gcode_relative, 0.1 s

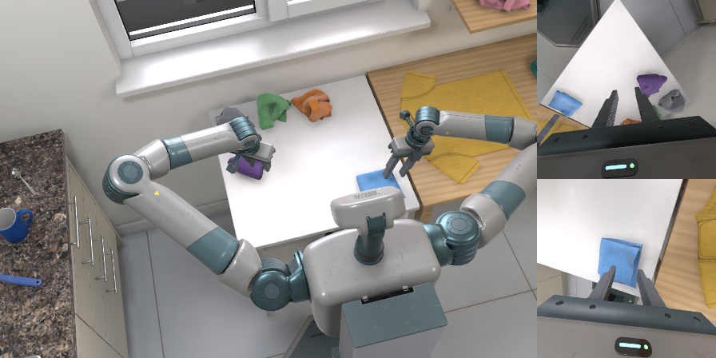R 459 -242 859, -1 29 -96, 3 -96 -29, 50. L 518 180 1002, 21 -15 -97, 57 82 0, 40. Base. Camera -485 254 2536, 52 -5 -85, -22 -97 -8

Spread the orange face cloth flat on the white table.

T1 G91 G1 X0.1 Y-0.4 Z2.9
